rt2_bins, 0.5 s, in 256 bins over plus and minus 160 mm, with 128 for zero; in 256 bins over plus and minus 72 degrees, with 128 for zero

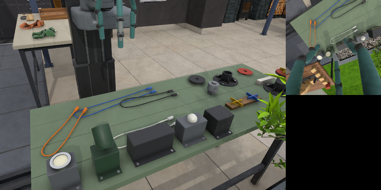R 560 -52 1207, 0 0 -100, -29 96 0, 95. Base. Camera 1127 -250 1391, -74 38 -55, 44 90 4

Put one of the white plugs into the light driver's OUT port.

0 149 223 84 128 128 204 187 128 128 128
